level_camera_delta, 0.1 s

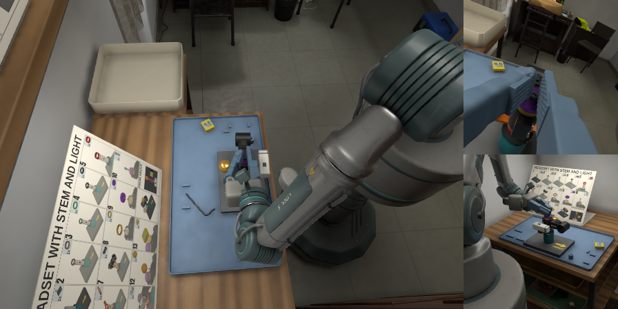R 59 630 348, -5 27 96, 100 -6 7, 7. Camera 801, 3 88 48, 100 -3 0

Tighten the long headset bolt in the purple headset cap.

R502501501500522500499
